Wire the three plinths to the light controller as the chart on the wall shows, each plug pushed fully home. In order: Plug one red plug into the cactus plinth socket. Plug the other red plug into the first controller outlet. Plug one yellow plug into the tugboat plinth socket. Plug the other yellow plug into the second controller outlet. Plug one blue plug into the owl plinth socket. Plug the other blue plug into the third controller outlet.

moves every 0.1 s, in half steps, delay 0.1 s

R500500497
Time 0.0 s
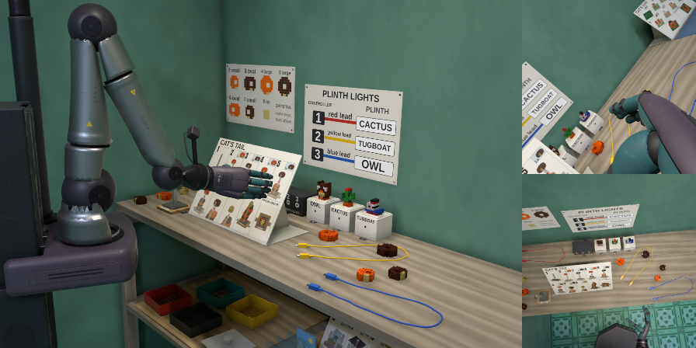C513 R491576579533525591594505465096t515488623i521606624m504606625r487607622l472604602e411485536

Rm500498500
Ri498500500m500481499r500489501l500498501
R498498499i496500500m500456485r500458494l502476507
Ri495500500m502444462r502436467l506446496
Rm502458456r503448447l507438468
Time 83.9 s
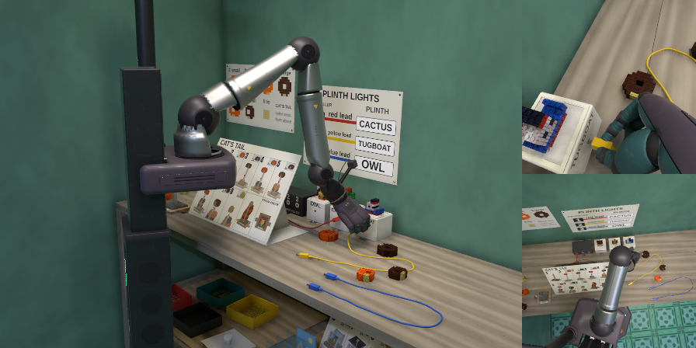C513 R578632641526576560564534431000t515535624i516556625m506545563r490543556l478542551e529500638

R503494520499512502500
R505494521497514500500
R506494522497512500500
R510494524500510500500
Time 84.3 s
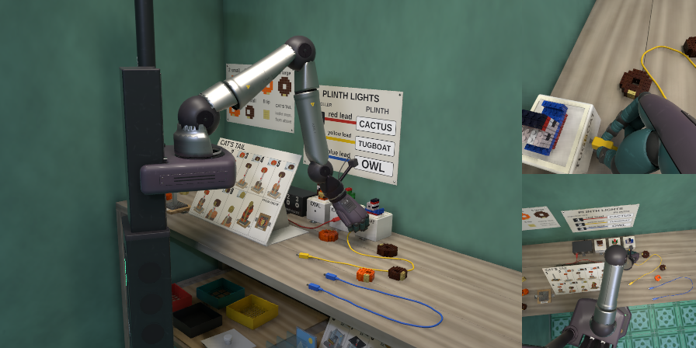C513 R578632642529577557557534425000t515536624i516557626m506545563r490543556l478542551e526499644

R511496523
R514496522t507534482i509459475l501500500
Rt507535481
hold
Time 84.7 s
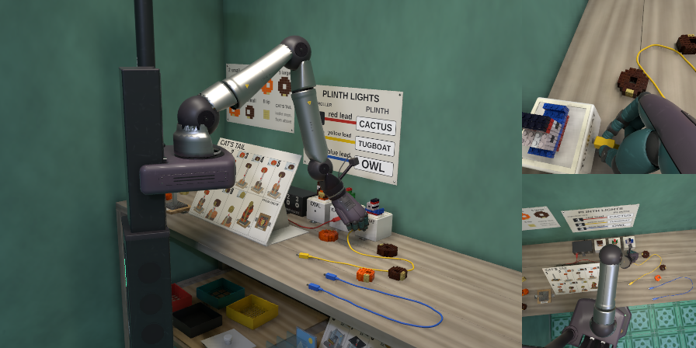C513 R579631643531578554553533422000t513539623i515560626m506545563r490543556l478542551e524499648

hold
hold
Rt508531482i510455473
Rt506524488i507464483
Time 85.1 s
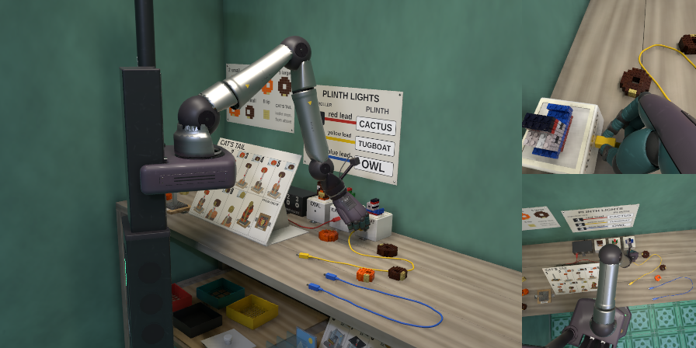C513 R579631644531578555553533422000t512541622i515562626m506545563r490543556l478542551e524499648

R502496511t502508497i502487496
R497496508t500499500i500501500
R495498504t500497500i500503500
R491498499t501494500i500503499
R490494493t502480502i500512498m500499505r500500503l500499504
R490488490t502480502i500513498m500499504r500499504l500499503
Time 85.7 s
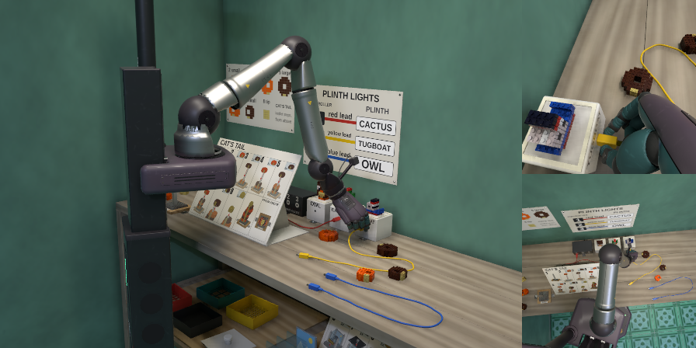C513 R579631644531577555554533423002t512539622i515567627m506545563r490543556l478542551e524499648

R488478482t502484502m500499509r500498507l501498506
R485468477500496500500i500502500m500500506r500499504l500499503
R480462470497488500500i500497500m500500506r500501503
R477462466494478501500t501499500r500500502l500500502
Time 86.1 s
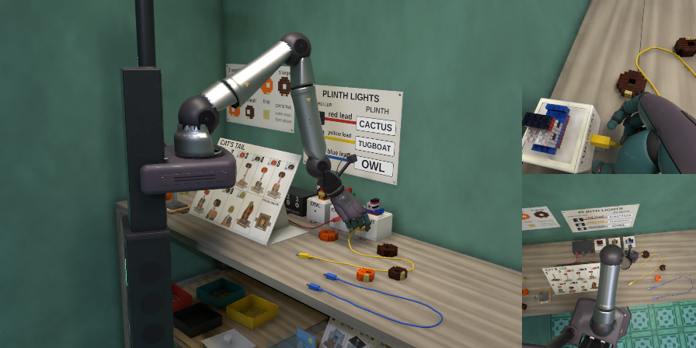C513 R577628642531577555555533423027t514519624i515579625m506543571r490541562l478540556e523495645

R475466467490468503500i500498500m500500502e494462446
R473472468490462503500e495466442
R473476473489458502500r500500502l501500502e498470442
R473480476489458502500r500500502e497474439
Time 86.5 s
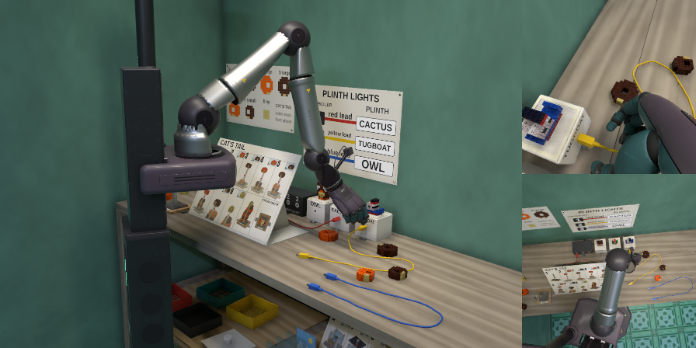C513 R572622636520580556567531432027t515518624i515576625m506543574r490541564l478540558e522488636

R475482480489458502500r500499501e497478443
R475486480490458500500r500499501e496482448
R475488480490456500500e498486452
R475490480488456499500e497486453
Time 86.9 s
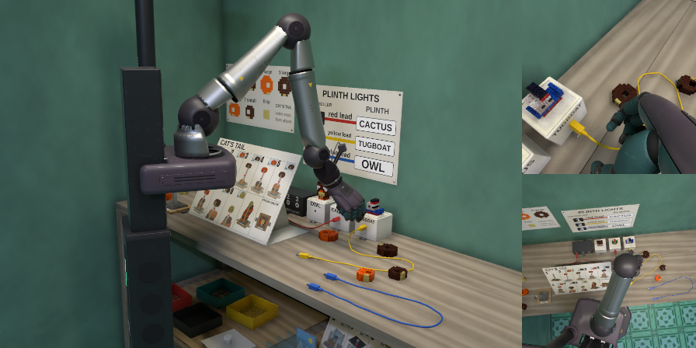C513 R567619632505584553582527450027t515518624i515576625m506543574r490540566l479539559e521484626

R475490480490458497500e496488458
R477492481490460497500
R482496487494472498500
hold
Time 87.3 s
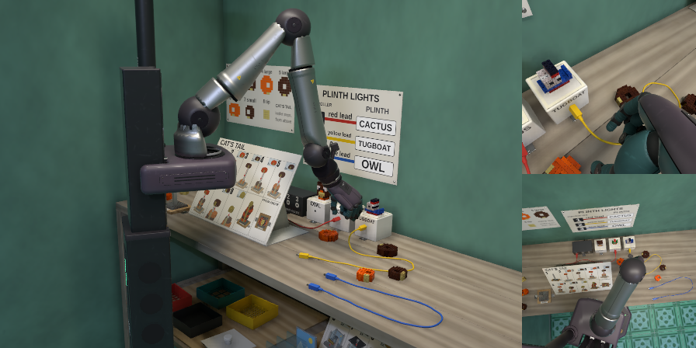C513 R563617629492588547593523471027t515518624i515576625m506543574r490540566l479539560e520482618

hold
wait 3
R500498500
hold
hold
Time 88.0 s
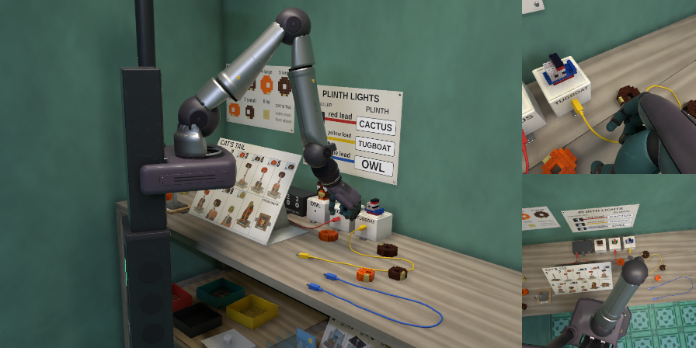C513 R562617628490589545595523477027t515518624i515576625m506543574r490540566l479539560e520481617

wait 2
Rt500497501i501504501m500500504
Rt500488502i503513502m499505523
Rt500478501i506523501m498528544
Rt500475498i506523498m498552544
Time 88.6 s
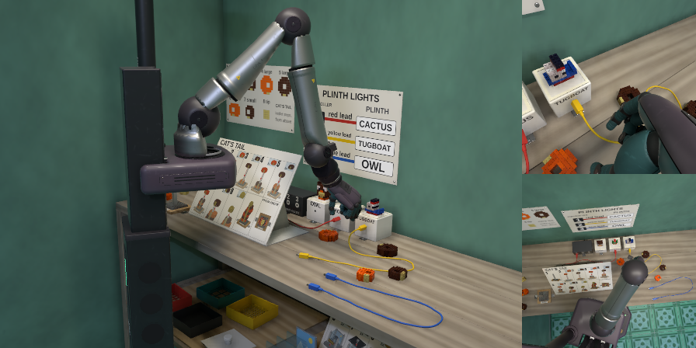C513 R562617628490589545595523477033t515514625i516581626m507543581r490540566l479539560e520481617

Rt500481497i506516497m500552527
Rm503538508
Rm502518501
Rm501508500
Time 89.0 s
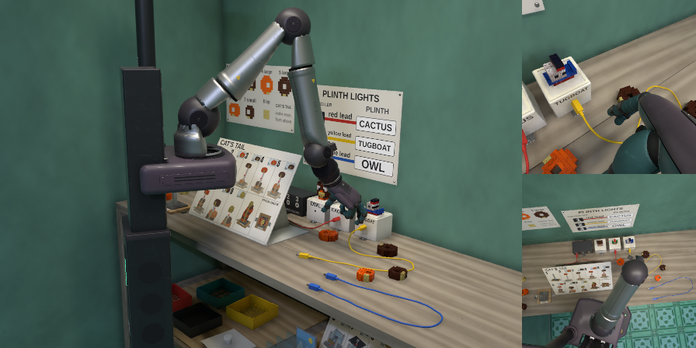C513 R562617628490589545595523477096t515489623i523602626m505598625r490540566l479539560e520481617

R497498498500498500500t500505501i501496500m500493500
R490496493496486499500t500517502i500490500m500489500
R481496486492472497500t500516501m500489499
R476496482491462496500t500512500m500489499
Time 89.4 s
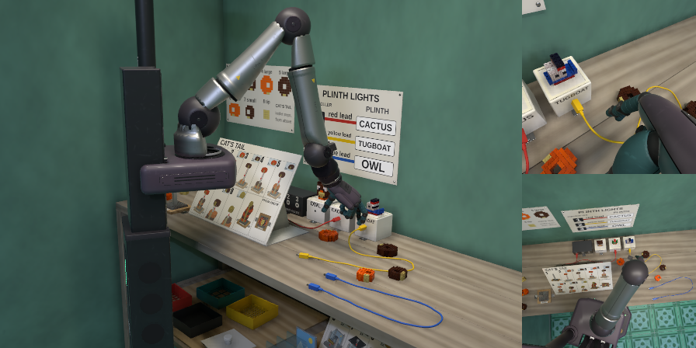C513 R561617628489589544595522479089t515494624i524597627m506598626r490540566l479539560e520481616

R472496480489458495500t500509500i500493499m500488500
R471496482490458493500t500513500i500490500m500488501
R471498482490458493500t500512500i500489500m500488501
R471498482492458494500t500503500i500489500m500495500
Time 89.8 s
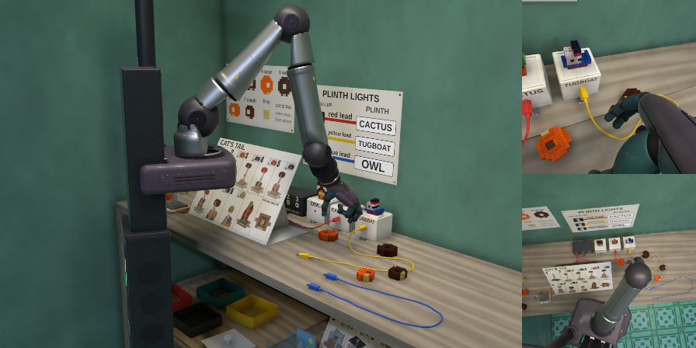C513 R557617624482592535598519502061t515510625i523586626m506584625r490540566l479539560e519480612

R471498482492458494500t500502500i500496500m500495500
R472498480491458491500t500498500m500499500
R471500482493458490500t501508499i500498500m500495499r500500499l500500499
R471500482493458490500t500503500m500499500r499500500l500499500
